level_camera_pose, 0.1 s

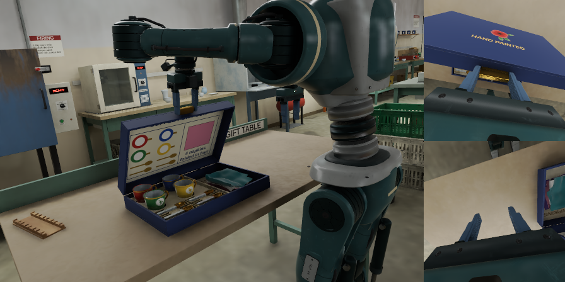R 289 233 1198, 0 100 1, -79 0 -61, 60. L -99 135 1020, -9 99 11, 77 0 64, 60. Base. Camera 449, -2 24 97, 100 10 0
R572558549500600501421500439060 L475534505491599511577500564060 B500500500

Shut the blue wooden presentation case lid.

L477535503491599511576500564054
